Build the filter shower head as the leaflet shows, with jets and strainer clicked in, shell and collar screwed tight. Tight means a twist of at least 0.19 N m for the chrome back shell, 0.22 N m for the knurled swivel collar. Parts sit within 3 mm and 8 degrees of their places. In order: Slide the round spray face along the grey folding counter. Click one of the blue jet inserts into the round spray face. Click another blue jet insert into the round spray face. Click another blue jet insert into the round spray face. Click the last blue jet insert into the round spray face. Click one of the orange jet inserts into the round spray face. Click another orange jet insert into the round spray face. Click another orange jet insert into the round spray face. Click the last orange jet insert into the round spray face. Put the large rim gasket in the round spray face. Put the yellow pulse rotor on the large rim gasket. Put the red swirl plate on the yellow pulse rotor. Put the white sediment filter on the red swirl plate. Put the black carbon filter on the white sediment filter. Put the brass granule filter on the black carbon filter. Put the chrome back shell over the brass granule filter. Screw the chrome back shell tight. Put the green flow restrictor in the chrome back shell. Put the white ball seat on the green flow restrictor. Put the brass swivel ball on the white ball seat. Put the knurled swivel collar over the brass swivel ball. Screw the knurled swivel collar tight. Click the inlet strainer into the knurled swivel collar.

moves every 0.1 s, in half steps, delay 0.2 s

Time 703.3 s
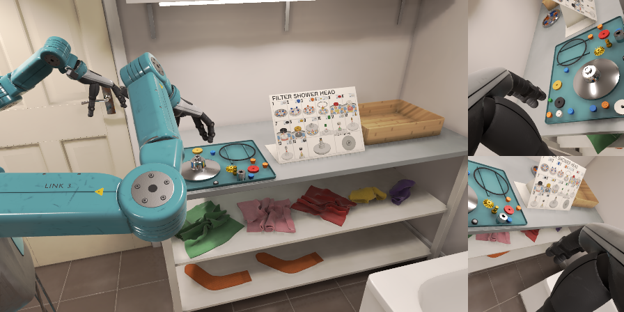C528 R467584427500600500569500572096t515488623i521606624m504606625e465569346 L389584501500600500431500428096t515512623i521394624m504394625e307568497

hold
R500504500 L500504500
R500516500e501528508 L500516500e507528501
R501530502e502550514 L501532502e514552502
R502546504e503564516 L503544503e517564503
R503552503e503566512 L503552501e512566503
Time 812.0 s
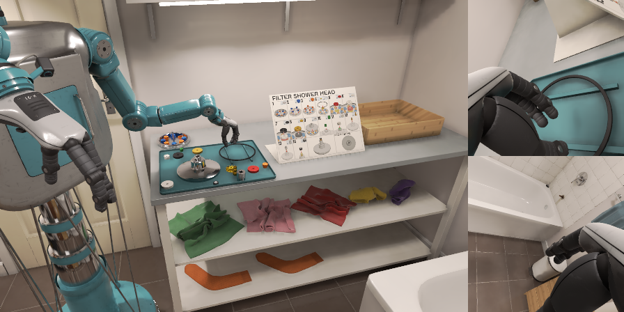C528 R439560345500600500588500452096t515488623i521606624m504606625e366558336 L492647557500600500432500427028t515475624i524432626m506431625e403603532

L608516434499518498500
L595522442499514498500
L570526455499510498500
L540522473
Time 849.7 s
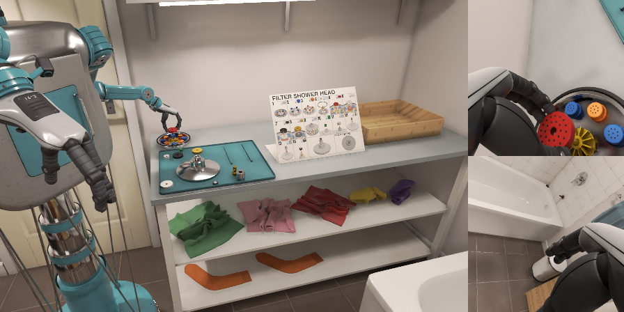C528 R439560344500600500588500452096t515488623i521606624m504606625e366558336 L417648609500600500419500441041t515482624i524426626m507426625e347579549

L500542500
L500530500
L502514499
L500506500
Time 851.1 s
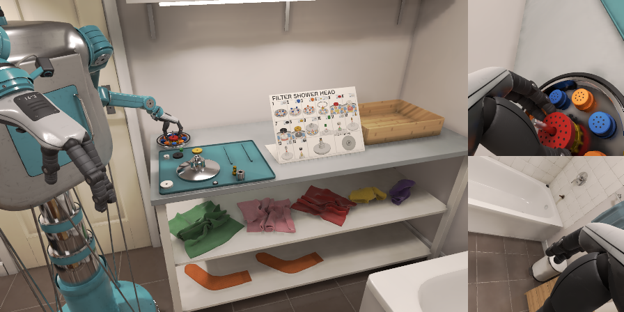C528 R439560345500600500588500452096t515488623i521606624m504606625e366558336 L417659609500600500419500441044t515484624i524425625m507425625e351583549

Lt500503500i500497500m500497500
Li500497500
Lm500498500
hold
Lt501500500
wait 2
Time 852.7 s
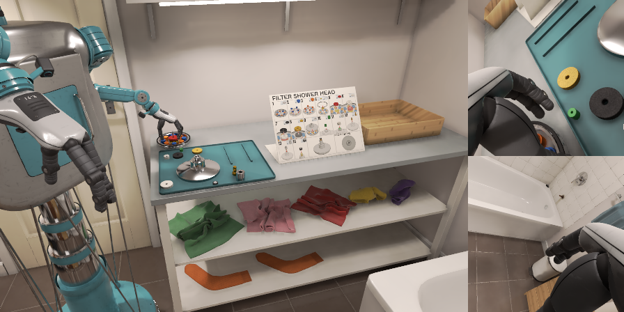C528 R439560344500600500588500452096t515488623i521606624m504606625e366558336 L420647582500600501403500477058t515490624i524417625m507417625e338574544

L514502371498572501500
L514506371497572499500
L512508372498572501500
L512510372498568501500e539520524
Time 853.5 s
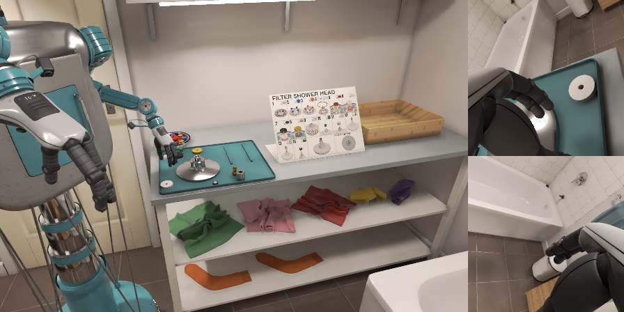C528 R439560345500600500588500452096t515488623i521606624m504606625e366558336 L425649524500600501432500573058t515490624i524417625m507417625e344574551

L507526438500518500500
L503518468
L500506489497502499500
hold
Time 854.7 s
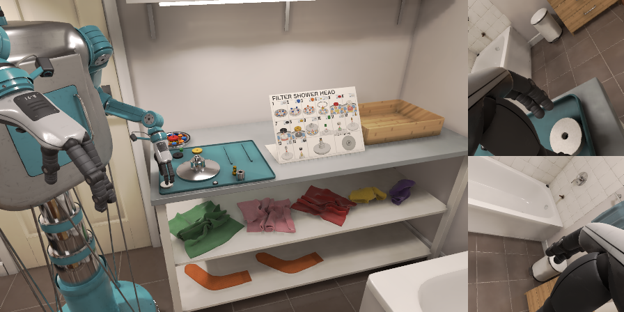C528 R439560345500600500588500452096t515488623i521606624m504606625e366558336 L427657506500600500448500586058t515490624i524417625m507417625e353585547

L500520500
L500516500
L500510500
hold
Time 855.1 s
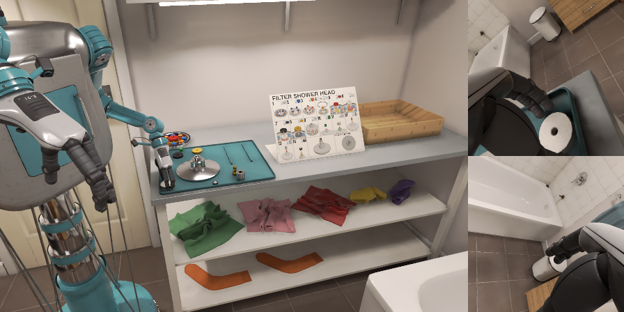C528 R439560345500600500588500452096t515488623i521606624m504606625e366558336 L427662506500600500448500586058t515490624i524417625m507417625e354587546

hold
Lt500497500i500503500m500503500
Lt500494500i500505500m500505500
hold
Lt500495500i500505500m500505500
Lt500496500i500505500m500505500
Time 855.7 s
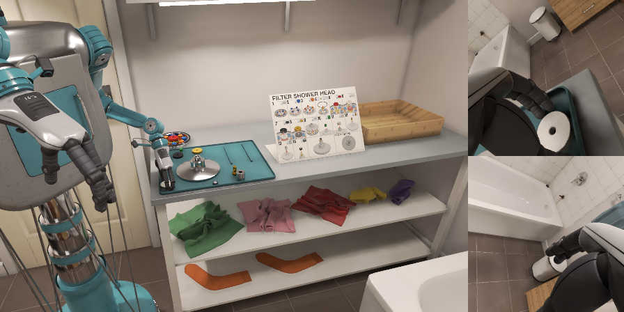C528 R439560344500600500588500452096t515488623i521606624m504606625e366558336 L427662506500600500448500586054t515488624i524419625m507419625e354587546

Lt500496500i500505500m500505500
Lt500496500i499505500m500505500
Lt500501500i499505500m500499500
Lt500497500i499501500m500501500
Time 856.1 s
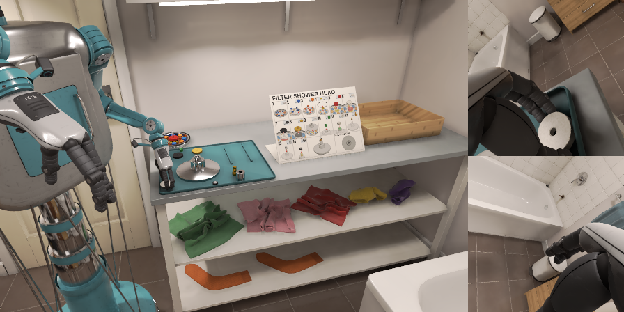C528 R439560344500600500588500452096t515488623i521606624m504606625e366558336 L427662506500600500448500586045t515485625i524425625m507425625e354587546

Lt501491499i500503499m499503499
Lt501484498i499506499m499507499
Lt501482497i499507499m500507498
Lt501482497i499508499m500508498
hold
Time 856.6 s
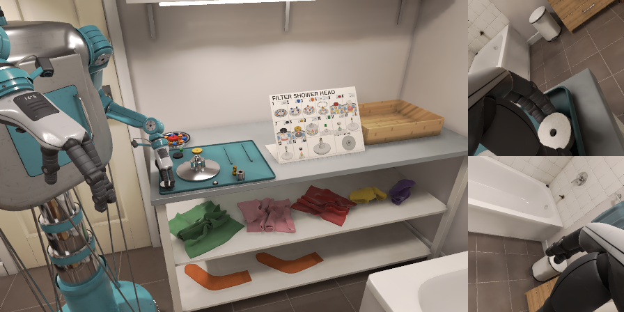C528 R439560345500600500588500452096t515488623i521606624m504606625e366558336 L427662506500600500448500586043t515484625i524426625m506426625e354587546

Lm500509498
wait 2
L500472504500498500500
L498442516500496500500e482476514
L493430553498490501500e472456526
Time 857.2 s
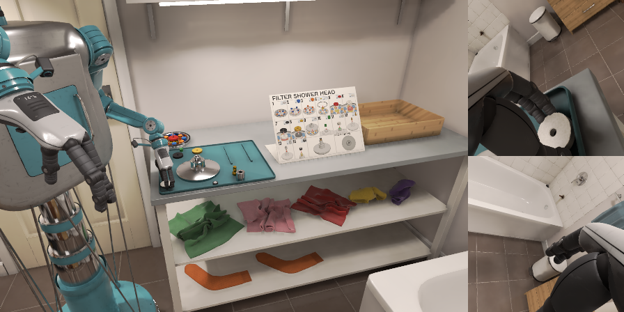C528 R439560344500600500588500452096t515488623i521606624m504606625e366558336 L427662506500600500448500586041t515483625i524427625m507426625e354587546

L491436592498484501500e464444527
L491448616500478500500e458454508
L489462626500472500500e459464497
L487474631500468500500
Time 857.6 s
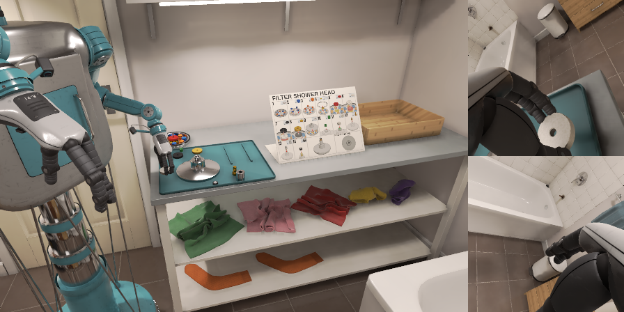C528 R439560344500600500588500452096t515488623i521606624m504606625e366558336 L426651514500600500444500583041t515483625i524427625m507426625e349579551

L487480633500466500500
L487484633500466500500
L487488633502464499500
L487492633502464499500
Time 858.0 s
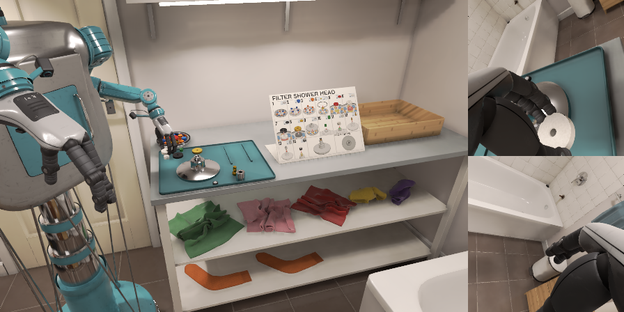C528 R439560344500600500588500452096t515488623i521606624m504606625e366558336 L424643544500600499426500567041t515483625i524427625m507426625e342572551

L489494632503466501500e515512504
L489498632503468501500e527530501
L489502632502470499500e543548498
L488508628500472500500e555540510
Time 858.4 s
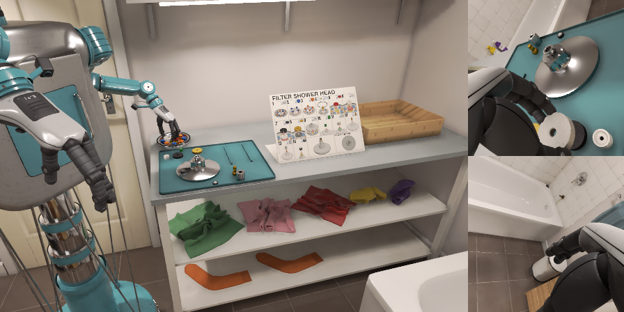C528 R439560344500600500588500452096t515488623i521606624m504606625e366558336 L421641572500600499411501546041t515483625i524427625m507426625e343571553

L487512622501476502500e560516530
L492518598503484501500
L495522568503492501500
L498516534
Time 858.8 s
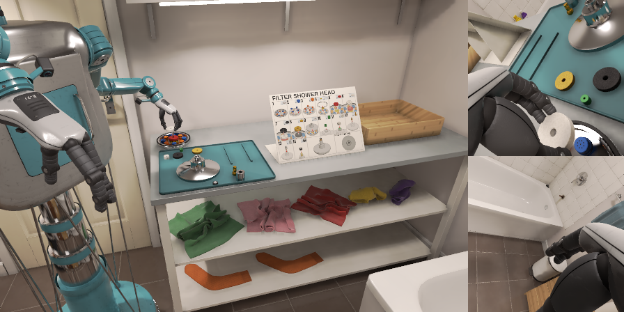C528 R439560344500600500588500452096t515488623i521606624m504606625e366558336 L418642599501600499404501527041t515483625i524427625m507426625e354577556

hold
hold
hold
hold
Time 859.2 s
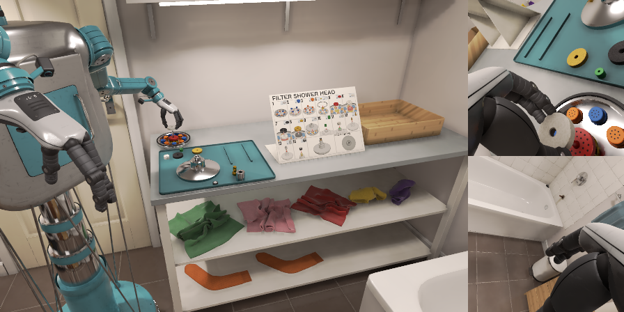C528 R439560345500600500588500452096t515488623i521606624m504606625e366558336 L418645608501600499403501524041t515483625i524427625m507426625e361577559

L499510503501500502500
L499518503
L501520502
L500518500
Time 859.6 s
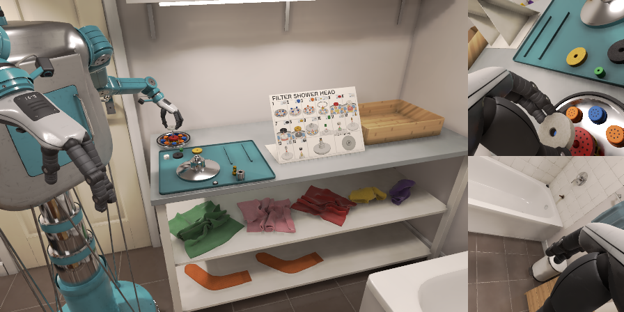C528 R439560344500600500588500452096t515488623i521606624m504606625e366558336 L417646608500600500403500524041t515483625i524427625m507426625e361578559

L500522500
L500530500
L500532500
L500532500
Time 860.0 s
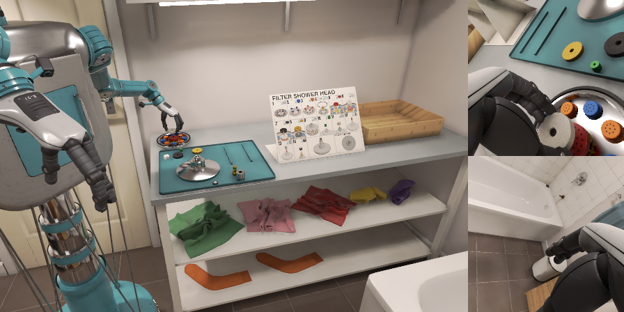C528 R439560344500600500588500452096t515488623i521606624m504606625e366558336 L417650609500600500403500524041t515483625i524427625m507426625e363579559

L500522500
L500514500
hold
hold
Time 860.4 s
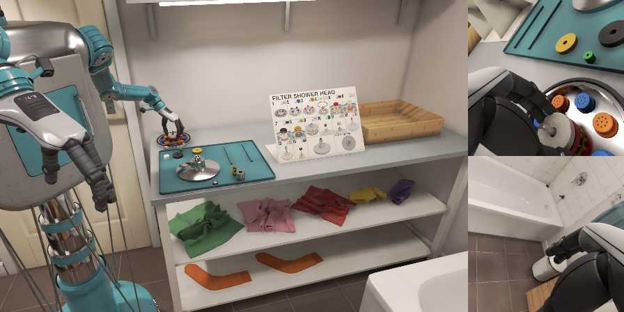C528 R439560345500600500588500452096t515488623i521606624m504606625e366558336 L417656609500600500403500524041t515483625i524427625m507426625e367581559

Lt500483497
hold
hold
Lt500491499i500504499m500504499
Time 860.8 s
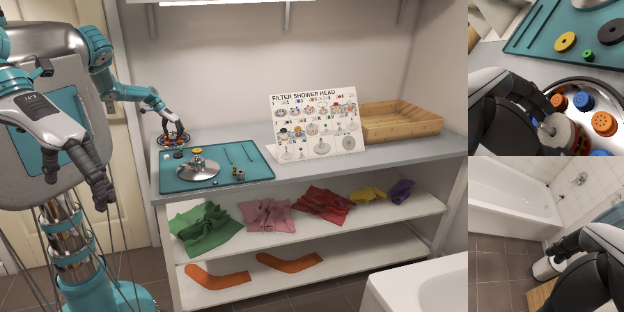C528 R439560344500600500588500452096t515488623i521606624m504606625e366558336 L417657609500600500403500524041t515483625i524427625m507426625e368581559

Lt501500500i500500501m500501500
Lt500501500i500499500m500499500
Lt500502500i500498500m500498500
Lt500502500i500498500m500498500
Lt500502500i500497500m500497500
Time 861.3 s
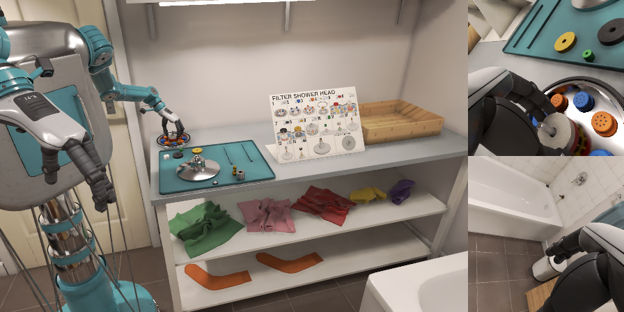C528 R439560344500600500588500452096t515488623i521606624m504606625e366558336 L417657609500600500403500524044t515485625i524426626m507425626e368581559

Lt500503500i500495500m500496500
Lt500501500
hold
hold
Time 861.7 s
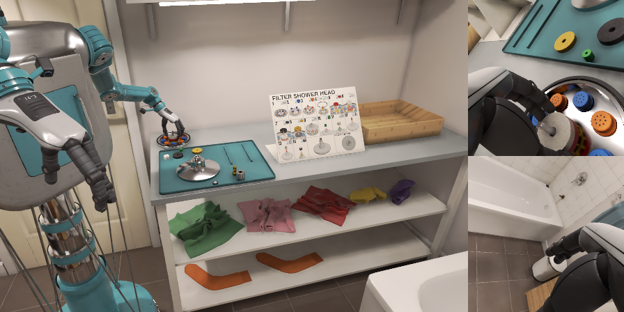C528 R439560345500600500588500452096t515488623i521606624m504606625e366558336 L417657609500600500403500524051t514487625i524421626m507421626e368581559

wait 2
Le505508496
Le515522484
Le525534478
Le531536477
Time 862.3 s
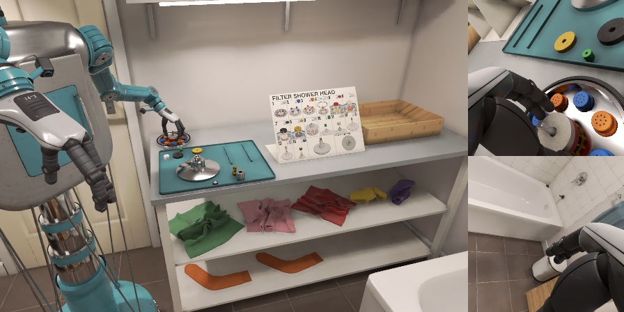C528 R439560345500600500588500452096t515488623i521606624m504606625e366558336 L417657609500600500403500524052t515487625i524420626m507420626e368582559

Le536532477
Le541528479
L501500502e545524482
Le546520486
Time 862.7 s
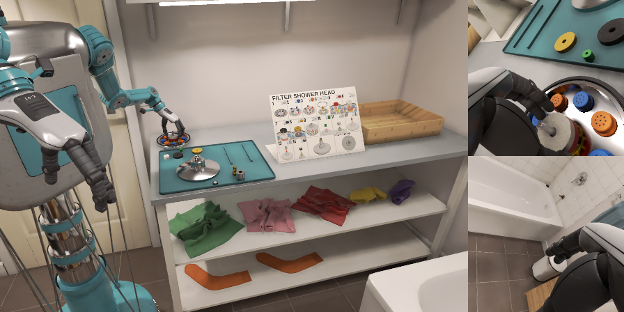C528 R439560344500600500588500452096t515488623i521606624m504606625e366558336 L417657609500600500403500524052t515487625i524420626m507420626e374589554

Le550514489
Le551508490
Le552504494
Le553500496
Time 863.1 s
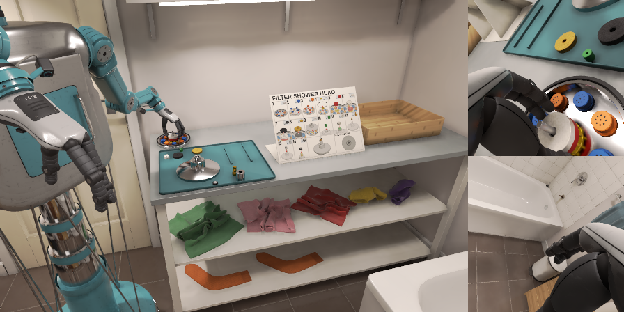C528 R439560344500600500588500452096t515488623i521606624m504606625e366558336 L417657609500600500403500524052t515487625i524420626m507420626e384593551

L501492497501498502500t501503500i500497500m500497500e545502493
L503464492501496502500e521514479
L505448478499486503500e500532456
L514458448498466501500t500501500e499554415
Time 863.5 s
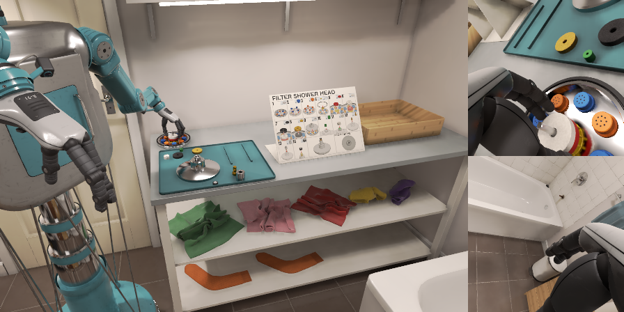C528 R439560345500600500588500452096t515488623i521606624m504606625e366558336 L417656609500600500403500523053t515488625i524419626m507419626e394594550

L523476424500446500500
L528490411500432500500e553550355
L529502404499420498500e581528339
L529514399499414498500e592502329
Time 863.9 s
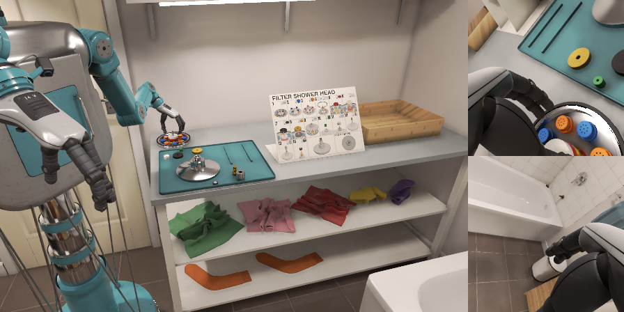C528 R439560345500600500588500452096t515488623i521606624m504606625e366558336 L420648599499600500400499500058t515490625i524417626m507417626e396604533

L529520399500416500500e590476330
L527522409500428500500e595450356
L522528427500450500500e591440400
L516528449499472503500e569448443
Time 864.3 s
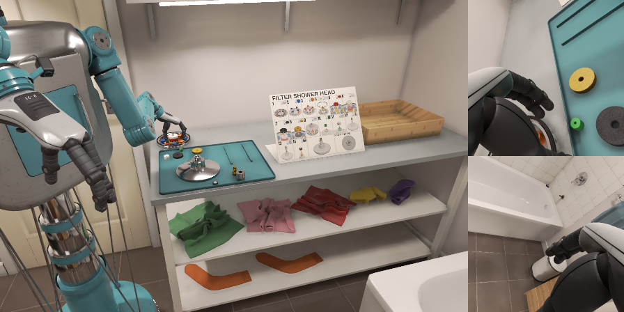C528 R439560344500600500588500452096t515488623i521606624m504606625e366558336 L426650578500600500418500443058t515490625i524417626m507417626e414605498

L508518474499488503500e535472475
Le512490492
hold
hold
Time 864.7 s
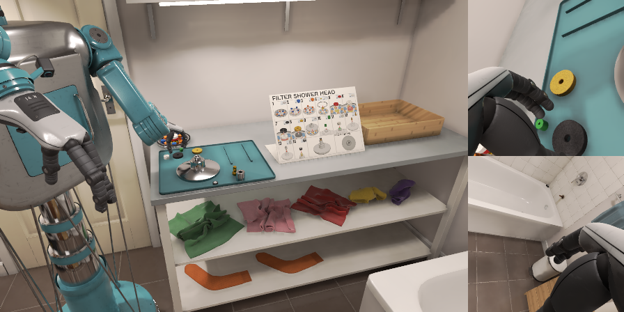C528 R439560344500600500588500452096t515488623i521606624m504606625e366558336 L429655567499600500434499424058t515490625i524417626m507417626e428595483

hold
L500500500
L500506500
L499518498501500497500e506498504
L499526498e504498505
